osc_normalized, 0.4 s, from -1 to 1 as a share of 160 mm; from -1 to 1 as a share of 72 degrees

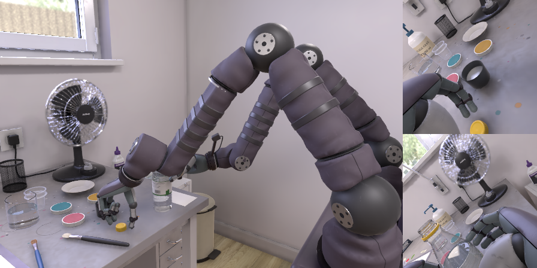R 615 146 117, 21 94 -26, 98 -22 0, 77, tips 15 -3 140, 21 88 141, 4 89 140, -12 91 136, -27 94 121. L 631 309 24, 0 0 -100, -98 -17 0, 51, tips 15 -9 139, 24 -75 141, 6 -75 140, -9 -32 70, -22 -32 63. Camera 27 782 452, 56 -80 -23, -82 -57 1

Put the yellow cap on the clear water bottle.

[0.000, 0.004, 0.000, 0.000, 0.000, 0.000, -0.44, 0.000, 0.000, 0.000, 0.000, 0.000, 0.000, 0.000, 0.000, 0.000, 0.000, 0.000, 0.000, 0.000, 0.000, 0.000, -0.002, 0.000, -0.025, 0.000, 0.000, 0.000, 0.09, 0.000, 0.000, 0.000, 0.000, 0.000, 0.000, 0.000, 0.000, 0.000, 0.000, 0.000, 0.000, 0.000, 0.000, 0.000]
